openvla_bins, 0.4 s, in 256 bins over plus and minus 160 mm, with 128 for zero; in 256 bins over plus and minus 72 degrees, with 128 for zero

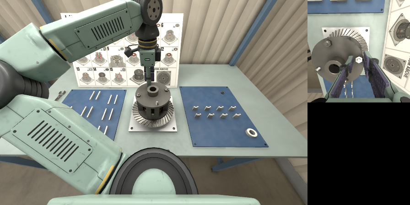R -21 -102 470, 0 64 77, 2 -77 64, 27. Base. Head 0 50. Camera 459, 0 -64 -77

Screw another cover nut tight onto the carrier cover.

128 128 128 128 127 127 25 128 128 128 128 128
